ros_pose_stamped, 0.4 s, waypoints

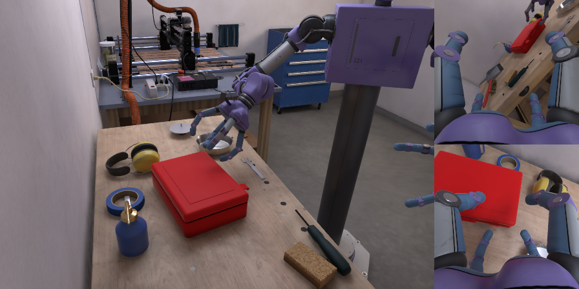R 593 -554 122, 56 -52 -64, -83 -35 -44, 118, tips 0 -72 179, 66 0 179, 0 66 179, -66 0 179. L 729 38 211, 23 -97 -7, -97 -23 0, 195, tips 0 110 179, 110 0 179, 0 -110 179, -110 0 179. Camera 1499 -291 624, -85 -22 -47, -25 97 1
right_pose: {position: {x: 0.5933, y: -0.5536, z: 0.1220}, orientation: {x: 0.705, y: -0.569, z: 0.421, w: 0.031}}
right_gripper: {position: 0.1183}
right_thumb: {thumb_x: 0.0000, thumb_y: -0.0721, thumb_z: 0.1787}
right_index: {index_x: 0.0658, index_y: 0.0000, index_z: 0.1787}
right_middle: {middle_x: 0.0000, middle_y: 0.0658, middle_z: 0.1788}
right_ring: {ring_x: -0.0658, ring_y: 0.0000, ring_z: 0.1788}
left_pose: {position: {x: 0.7292, y: 0.0384, z: 0.2108}, orientation: {x: 0.574, y: -0.453, z: 0.535, w: 0.423}}
left_gripper: {position: 0.1954}
left_thumb: {thumb_x: 0.0000, thumb_y: 0.1098, thumb_z: 0.1788}
left_index: {index_x: 0.1099, index_y: 0.0000, index_z: 0.1788}
left_middle: {middle_x: 0.0001, middle_y: -0.1099, middle_z: 0.1788}
left_ring: {ring_x: -0.1099, ring_y: 0.0000, ring_z: 0.1788}

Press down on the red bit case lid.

right_pose: {position: {x: 0.5954, y: -0.5547, z: 0.1142}, orientation: {x: 0.709, y: -0.562, z: 0.425, w: 0.028}}
right_gripper: {position: 0.0998}
right_thumb: {thumb_x: 0.0000, thumb_y: -0.0645, thumb_z: 0.1787}
right_index: {index_x: 0.0613, index_y: 0.0000, index_z: 0.1788}
right_middle: {middle_x: 0.0000, middle_y: 0.0613, middle_z: 0.1788}
right_ring: {ring_x: -0.0613, ring_y: 0.0000, ring_z: 0.1788}
left_pose: {position: {x: 0.7291, y: 0.0384, z: 0.2108}, orientation: {x: 0.574, y: -0.453, z: 0.535, w: 0.423}}
